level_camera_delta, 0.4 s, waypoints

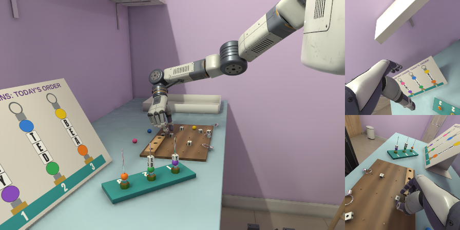R -20 323 988, 32 94 -12, -37 0 -93, 12, tips 15 27 124, 15 67 126, 6 43 74, -10 40 66, -22 39 60. L -215 -132 642, 0 100 0, 98 0 -21, 96, tips 15 12 123, 21 -106 124, 4 -106 125, -13 -107 122, -28 -104 102. Camera 364, 0 26 97, 100 2 0

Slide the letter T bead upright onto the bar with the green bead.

R506515498500499500493t500504500i500494500m500500500r500500500l500500500 L500500500
